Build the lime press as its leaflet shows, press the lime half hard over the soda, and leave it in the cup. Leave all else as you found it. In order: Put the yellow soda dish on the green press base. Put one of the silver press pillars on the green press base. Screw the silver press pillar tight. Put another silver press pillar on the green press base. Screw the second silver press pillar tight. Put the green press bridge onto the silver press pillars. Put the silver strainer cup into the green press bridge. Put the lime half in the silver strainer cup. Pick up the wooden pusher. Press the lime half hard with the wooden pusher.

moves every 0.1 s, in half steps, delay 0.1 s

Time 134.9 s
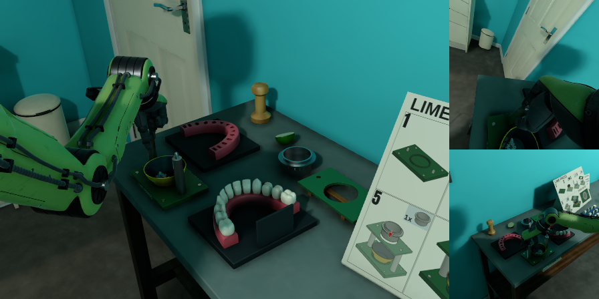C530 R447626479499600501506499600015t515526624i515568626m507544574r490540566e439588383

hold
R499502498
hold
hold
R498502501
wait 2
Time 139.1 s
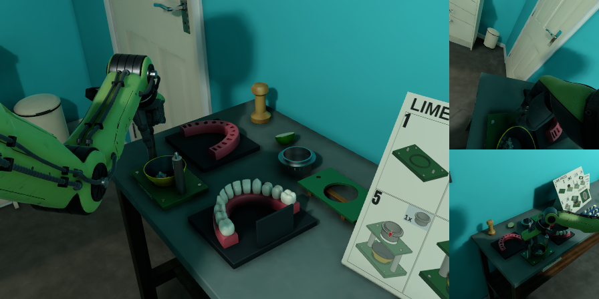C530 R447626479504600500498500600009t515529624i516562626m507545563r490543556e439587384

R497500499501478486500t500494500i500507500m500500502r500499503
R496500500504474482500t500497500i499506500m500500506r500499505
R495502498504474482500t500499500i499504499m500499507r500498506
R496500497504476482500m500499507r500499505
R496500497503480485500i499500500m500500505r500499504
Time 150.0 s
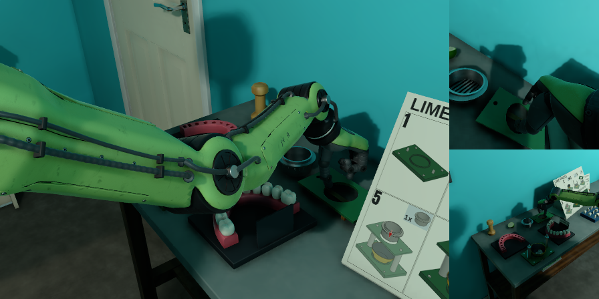C530 R545634444500600500588500548022t515521624i515573625m506543574r490540566e485578369

hold
R500500500
hold
Rt500497501i500504501m500500503
Rt500488502i501514502m499504520r500498511
Rt500477501i503523501m498525542r499505534
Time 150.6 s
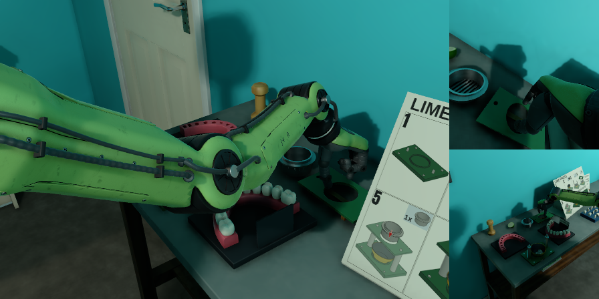C530 R545634444500600500588500548025t515519624i515575626m506543576r490540566e485578369

Rt500472498i504523499m497549545r497538553
Rt500478497i505519497m499557529r498565543
Rm500536510r498559520
Rm501519501r499528502
Rm500507500r500512498
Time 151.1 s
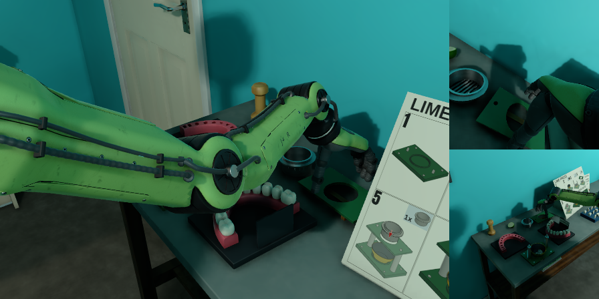C530 R545634444500600500588500548096t515488623i521605624m504600626r487600623e485578369

Rr500505499
hold
hold
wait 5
R499516498500498500500
R499530498500496500500
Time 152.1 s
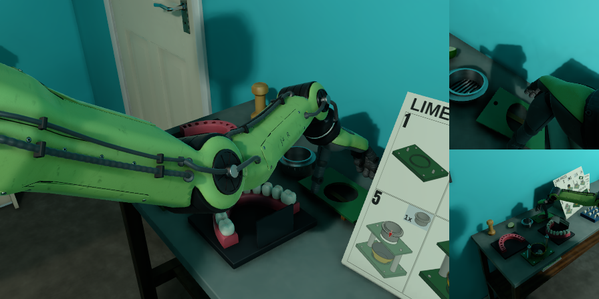C530 R545634444500600500588500548096t515487623i521605624m504606626r487607622e485578369

R499536498500496500500
R500530500500496500500
R498522501500496500500
R498512501
hold
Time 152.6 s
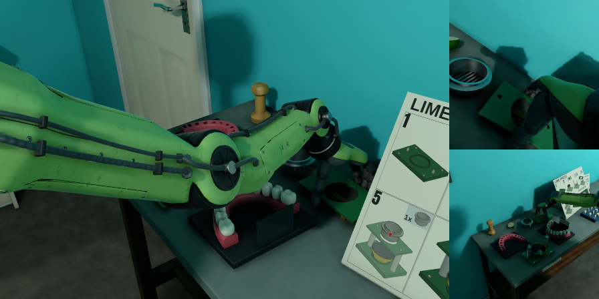C530 R545642444500600500586500551096t515487623i521605624m504606626r487607622e484578371

hold
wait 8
Rt500510501i500491501m500496499r500495500
hold
Ri500492501m500496500r500495500
Rt500502500i500499500m500494500r500495500
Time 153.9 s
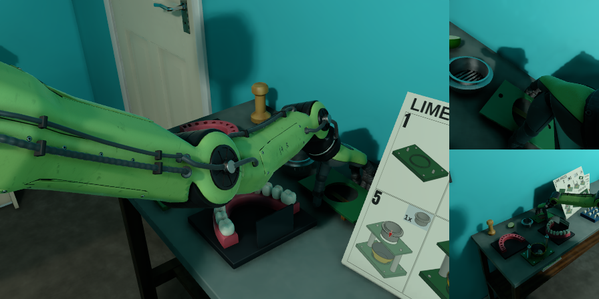C530 R545642444500600500586500551091t515495624i521599625m504602625r487602622e484578371

Rr500495500
Rm500495500r500495500
Rt500505501i500497501m500500501r501500500
Rt500515501i500492501m500498500r500499500
Rt500524501i499488501m500496500r500498500
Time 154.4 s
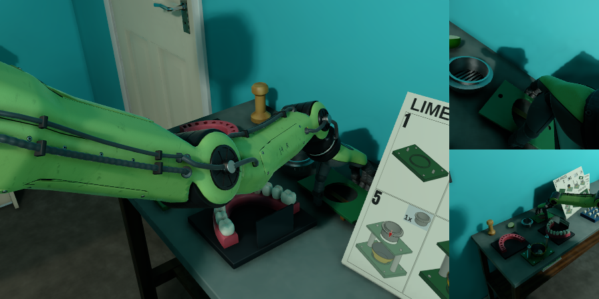C530 R545643444500600500586500551087t516495624i521598625m504598626r488598622e484578371

Rt500527501i499485502m500493500r500497501
Rt500525501r500496501
hold
Ri500485501
Rr500497500
hold
R500494500
R500478500500502500500
R500456500502506499500t500525500r500496501
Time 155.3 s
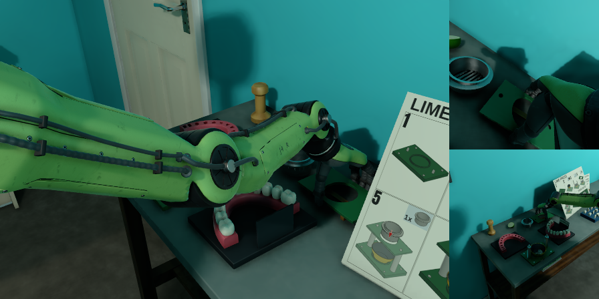C530 R545642444500600500586501551084t515498624i521597625m504597625r487598621e484578371

R499430498501508497500
R499412498499508498500
R500402500499508498500
R500408500500508500500
R500422500500506500500
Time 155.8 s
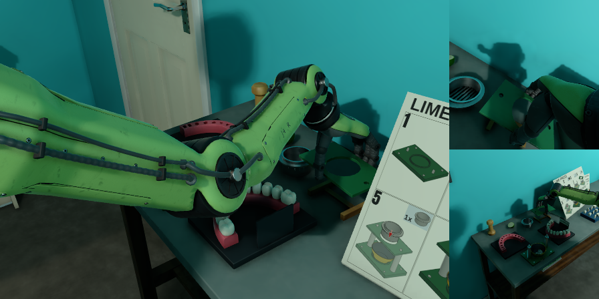C530 R545625444501600500589499546084t515498624i521597625m504597625r487598622e486578367

R500442500500504500500
R500468500
hold
hold
hold
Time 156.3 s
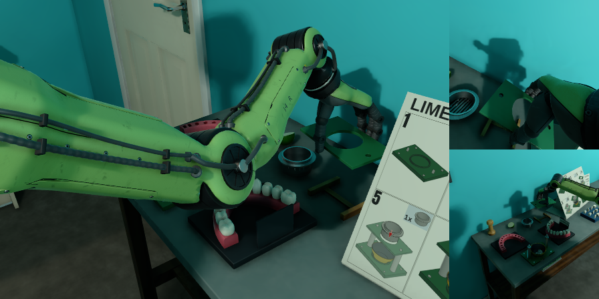C530 R545612444501600500590499543084t515498624i521597625m504597625r487598622e488576368

B500500503
Rt499524500r501497500 B499500513
B499500528
R496498502 B498500544
R495498503 B498500556
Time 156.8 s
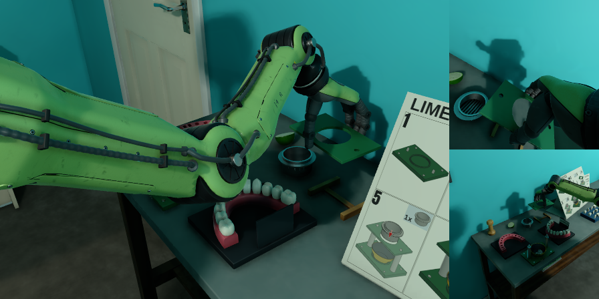C530 R538612451501600500588499547084t515498624i521597625m504597625r488598622e486576371

Rr500496501 B498500565
R497498499 B498500572
B497500577
R498498501 B496500579
B497500577
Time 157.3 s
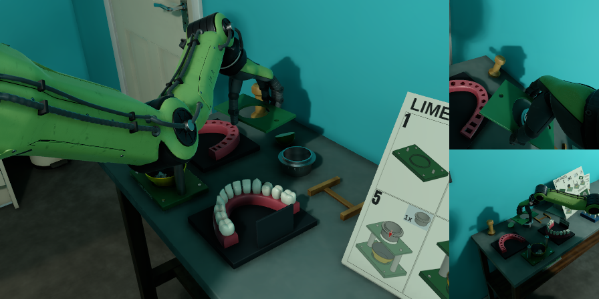C530 R499613483501600500573499568084t515498624i521597625m504597625r488598622e470576391

B497500573
B497500567
B497500558
R502498498 B498500546
B499500533
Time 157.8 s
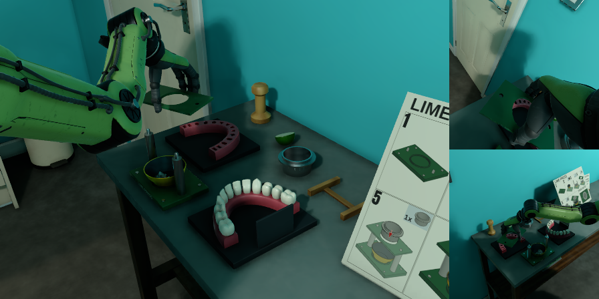C530 R456613503501600500555499584084t515498624i521597625m504597625r488598622e448576407

R502498498 B500500518
R502498500
R504498498
hold
hold
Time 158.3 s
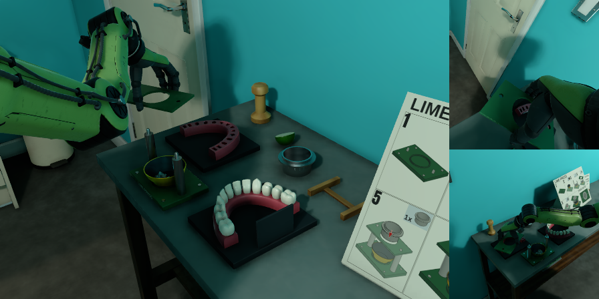C530 R448612505501600500551499586084t515498624i521597625m504597625r488598622e442576411

hold
Rt501525501
hold
hold
hold
R504498480500506500500
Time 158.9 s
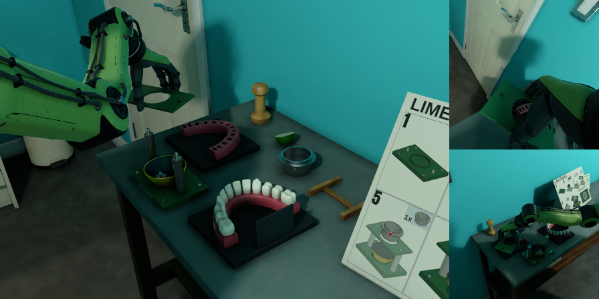C530 R448612505501600501551499586084t515498624i521597625m504597625r488598622e443576410

R507498458500512500500
R514500433500520500500
R517500413500528500500
R518502401498532500500
R518502399498534500500
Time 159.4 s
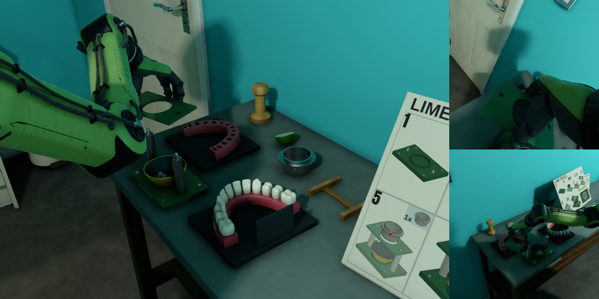C530 R451613490501600501565499576084t515498624i521597625m504597625r488598622e449583402

R518506403498536500500
R517510413498534500500
R511514435498526500500
R508516456498516500500
R504512476498508500500
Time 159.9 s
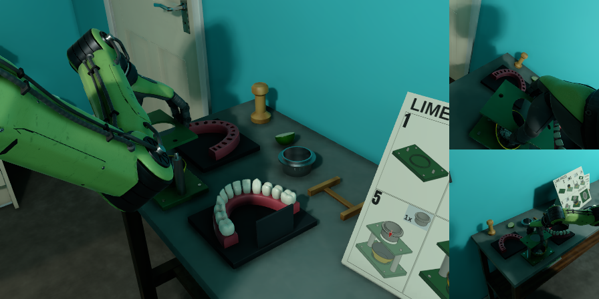C530 R455615469501600500583499556084t515498624i521597625m504597625r488598622e460589389

R503504488498504500500
R500500496
hold
hold
R500502500
R500506498
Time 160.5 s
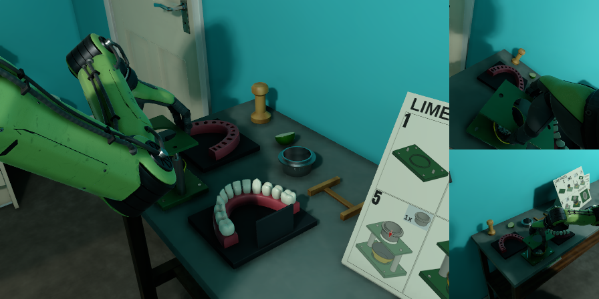C530 R455617467501600499584499554084t515498624i521597625m504597625r488598622e461590387

R500510498
R498510498
R498510500498500500500
R500510500
R500510500
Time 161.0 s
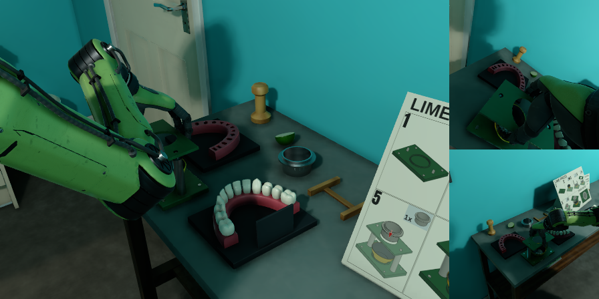C530 R455619466501600498584500554084t515498624i521597625m504597625r488598622e461590386

R500510500500500500500
R498506500
R498502500
R498500500500500500500
hold
hold
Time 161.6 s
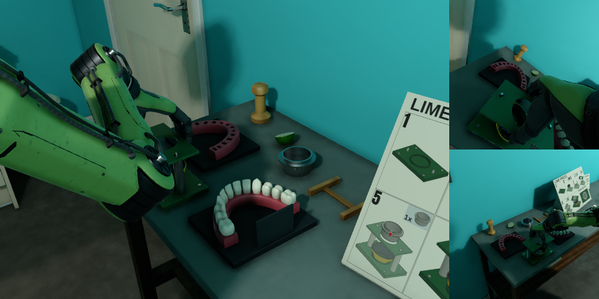C530 R455622466500600498584501554084t515498624i521597625m504597625r488598622e460591386

hold
R500500498t500512501i500493501m500497500r500498500
Rt499500500i500500501m500499500r500500501
Rt500499500i500501500m500502500r500502500
Rt500498500i500502500m500503500r500503500
Rt500497500i500503500m500504500r500504500
Rt500493499i500504500m500507500r500506500
Rt500493499i500506499
hold
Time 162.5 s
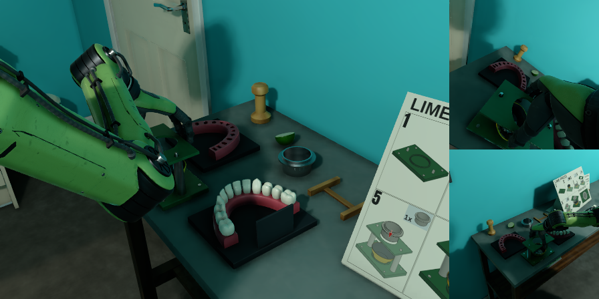C530 R455622466500600498584501554095t515492624i521602625m504603626r487604622e460591386

Rr500501500
hold
R500486500500504500500
R500462500500510500500
R494444505502508500500
R487442513502500500500
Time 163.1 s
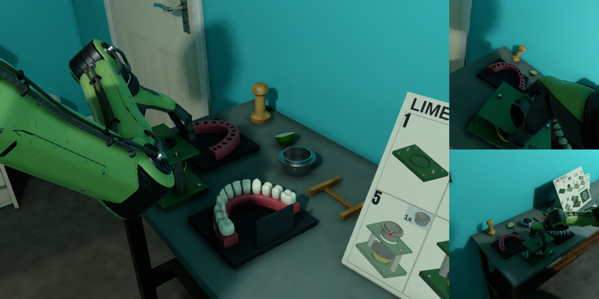C530 R455618466500600498586501552096t515487623i521606624m504606626r487607622e460590387

R478454522502486500500
R471472532502476500500
R469496532502472500500
R476514526500476500500
R483520517500484500500
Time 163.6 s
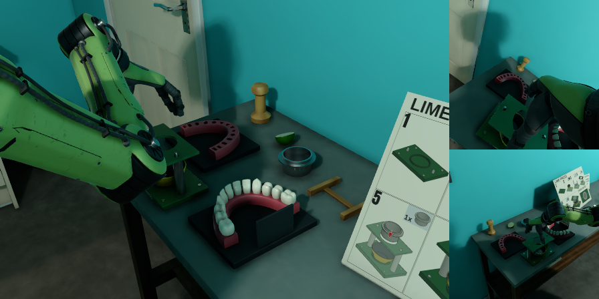C530 R450609472500600500578500562096t515487623i521606624m504606626r487607622e457588393

hold
hold
hold
hold
B504500500
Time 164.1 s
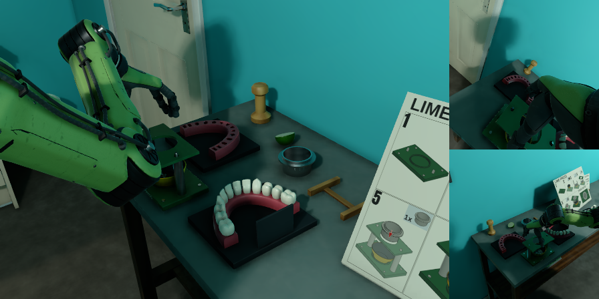C530 R448611474500600500574500568096t515487623i521606624m504606626r487607622e455589392

B510500500
B519500500
B527500500
B534500500
B540500500
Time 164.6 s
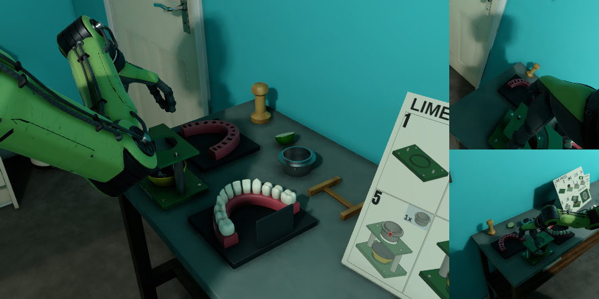C530 R445611482500600500574500567096t515487623i521606624m504606626r487607622e453589399

B547500500
B554500500
B559500500
B564500500
B567500500
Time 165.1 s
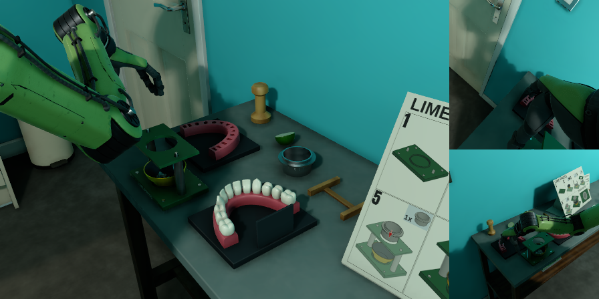C530 R435611507500600500574500567096t515487623i521606624m504606626r487607622e443589422

R500500500 B571500500
B573500500
B575500500
B575500500
B575500500
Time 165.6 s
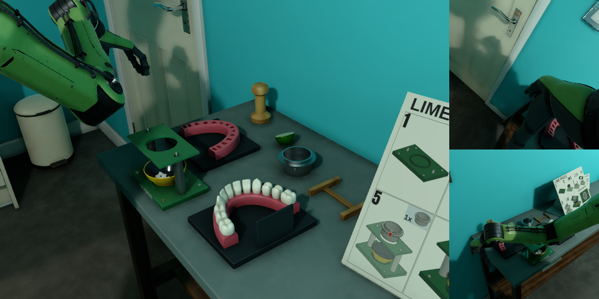C530 R421612542500600500574500567096t515487623i521606624m504606626r487607622e430589457

B574500500
B572500500
B570500500
B567500500
B563500500
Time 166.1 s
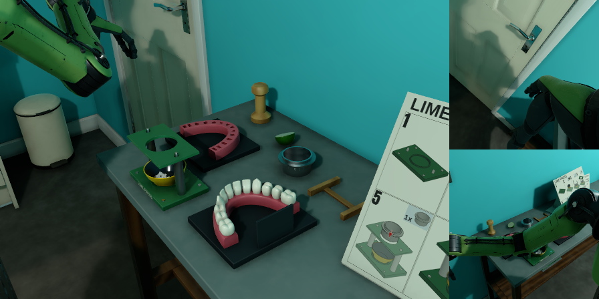C530 R407612577500600500574500567096t515487623i521606624m504606626r487607622e416589492

B558500501
B552500501
B546500500
B539500500
B532500500
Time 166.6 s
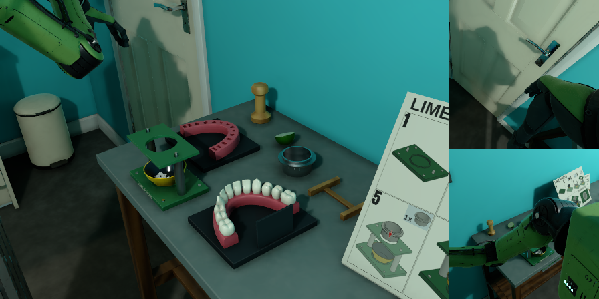C530 R396612603500600500574500568096t515487623i521606624m504606626r487607622e405589519

B525500500
B517500500
B509500500
B503500498
B501500493
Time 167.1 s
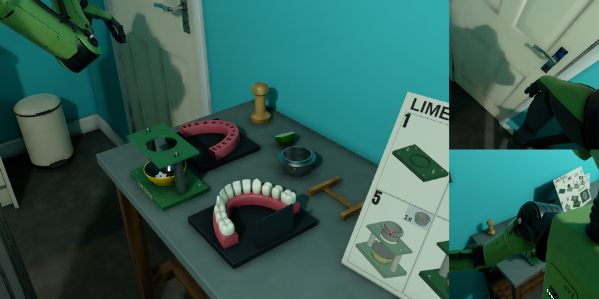C530 R393612612500600500574500568096t515487623i521606624m504606626r487607622e400589530

B501500485
B501500476
B502500468
R502500500 B503500460
R502500498 B504500453
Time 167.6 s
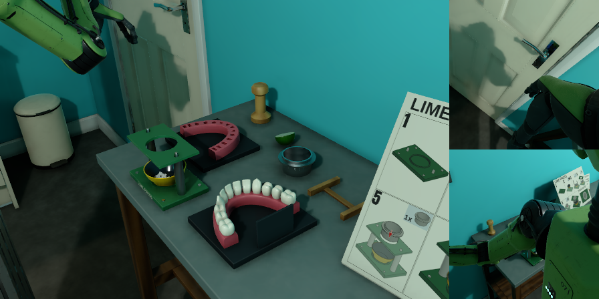C530 R405612608500600500579500562096t515487623i521606624m504606626r487607622e405589526

B504500446
B504500440
B505500434
B505500429
B505500425
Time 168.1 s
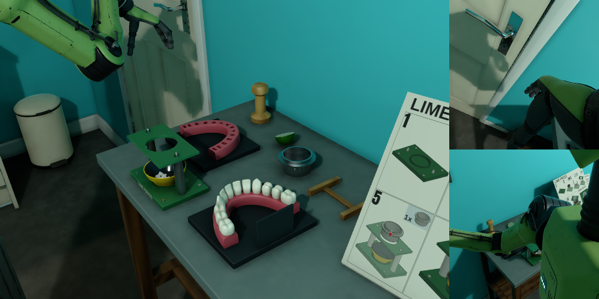C530 R436612592500600500590500544096t515487623i521606624m504606626r487607622e418589513

B506500420
R501500498 B506500417
B506500414
B506500413
B507500412
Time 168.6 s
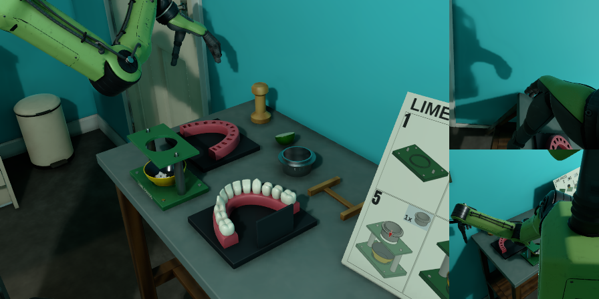C530 R472612559500600500599500516096t515487623i521606624m504606626r487607622e432589489

B507500412
B506500413
B506500414
B506500416
B506500420
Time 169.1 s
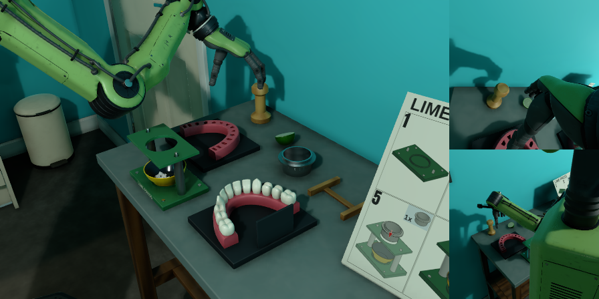C530 R499612515500600500599500485096t515487623i521606624m504606626r487607622e439589461

B506500424
B506500428
B505500433
R500498500 B504500439
B504500447
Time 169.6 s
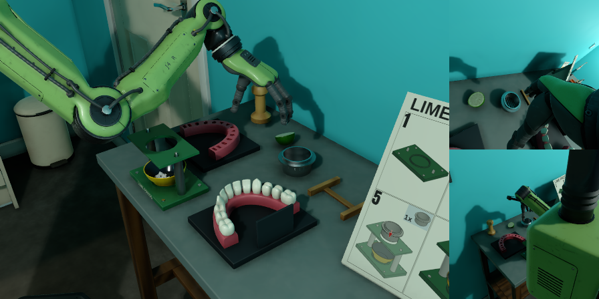C530 R509612473500600500592500460096t515487623i521606624m504606626r487607622e438589435

B504500454
R499500502 B503500461
B502500468
B502500476
B502500485
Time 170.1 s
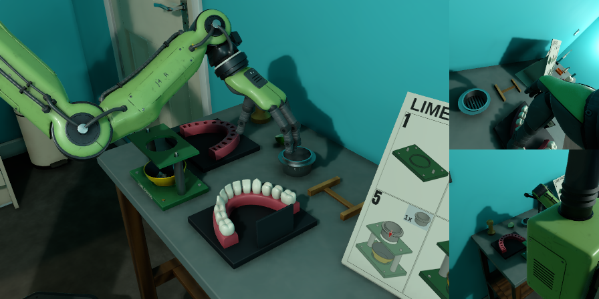C530 R510612449500600500585500447096t515487623i521606624m504606626r487607622e433589421

R499500504 B501500493
R501500504
hold
hold
hold
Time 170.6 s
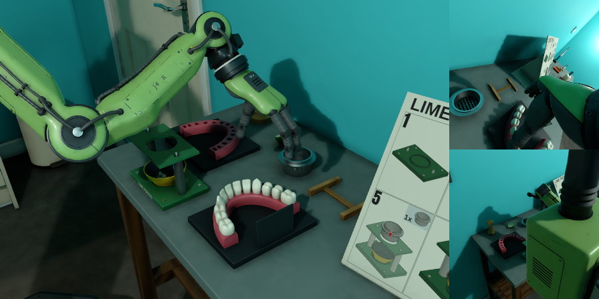C530 R510612446500600500584500445096t515487623i521606624m504606626r487607622e432589418

R507506511500492500500t500502501i500497501m500498500r500498500
R515514524500484500500t500505502
R522524539500474500500t500502501
R529532550500468500500
R537538559500464500500
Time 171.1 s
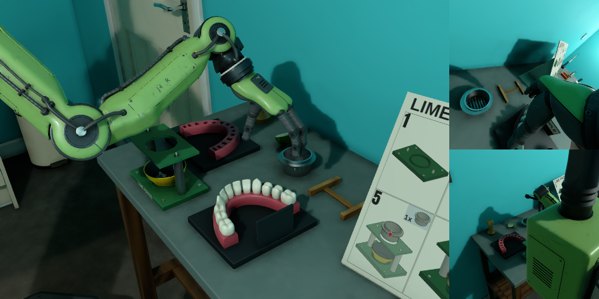C530 R514615452499600500590501457096t515490624i521604625m504604625r487605622e433590421

R541542565501462498500
R543544572501462498500
R543546572501464498500
R538538562501472498500
R529528546501480498500
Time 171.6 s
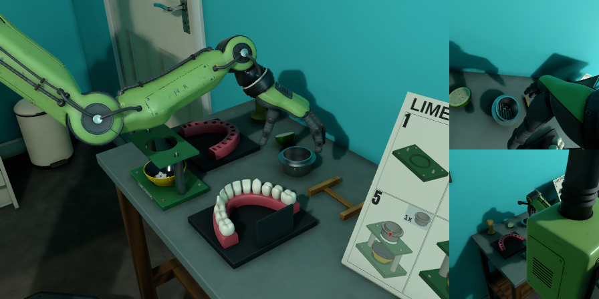C530 R524626469500600500599500488096t515490624i521604625m504604625r487605622e435590435

R516516527500488500500
R506508513
R502502505
hold
hold
hold
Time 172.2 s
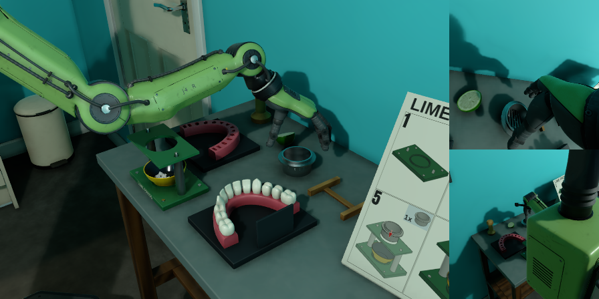C530 R528630474500600500600500495096t515490624i521604625m504604625r487605622e437587442

R500522500501498498500
R499542502501494498500
R499552502500494500500
R499544502500496500500
R500530500
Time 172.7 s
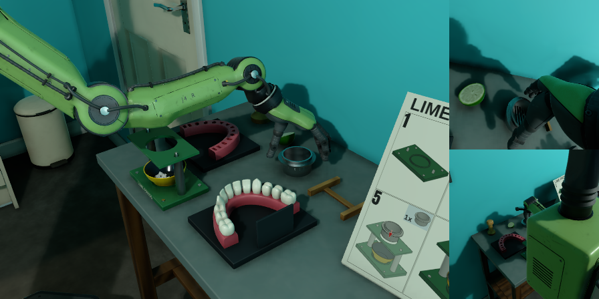C530 R528638474500600500600500498096t515490624i521604625m504604625r487605622e436588442

R500516500501498498500
hold
hold
hold
Rt500506501i500493501m500496500r500496499
hold
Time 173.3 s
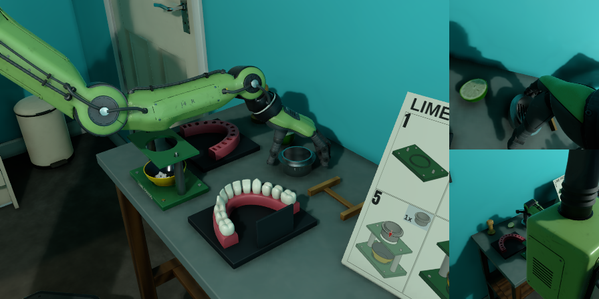C530 R528641474501600500600499500096t515490624i521603625m504604625r487604622e436589442

Ri500495500m500495500r500496500
Rt500499500i500497499m500495500r500495500
Rt500497500i500497500m500495500r500494500
Ri500496500m500495500
Ri500495500m500495500r500495500
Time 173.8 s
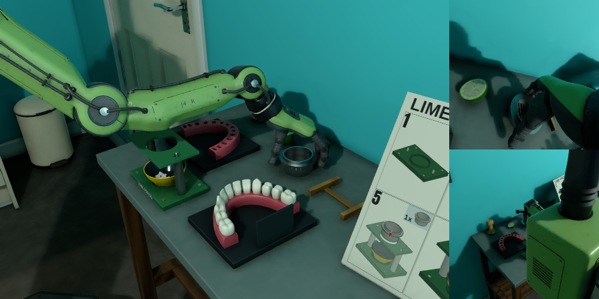C530 R528641474501600500600499500087t515493624i521594625m504596625r488596621e436589442

Rm500495500r500494500
Ri500496500m500495500r500494500
Ri500495500m500495500r500495500
Ri500495500m500495500r500495500
Ri500495500m500495500r500495500
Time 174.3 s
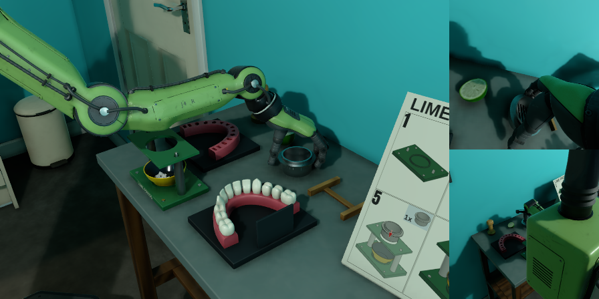C530 R528641474501600500600499500081t515492624i521587625m504589625r488588621e436589442

Ri500495500m500495500r500495500
Ri500495500m500495500r500495500
Ri500495500m500495500r500495500
Ri500501500m500495500r500495500
Rm500495500r500495500
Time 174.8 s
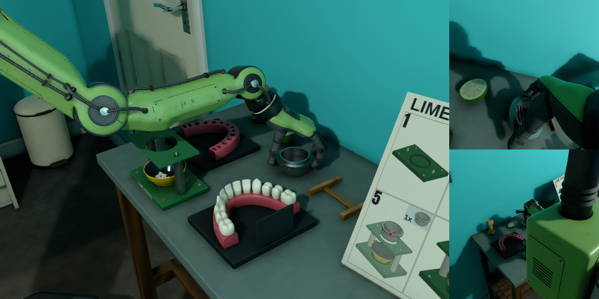C530 R528641474501600500600499500075t515491624i521581625m504581626r488580621e436589442

Rt500502501i500499500m500499500r500496500
Rt500510502i500494499m500499499
Rt500518503i500490499m500497499r500499500
Rt499522503i499490499m500494498r500498500
Rt499518503m500493499r500497500
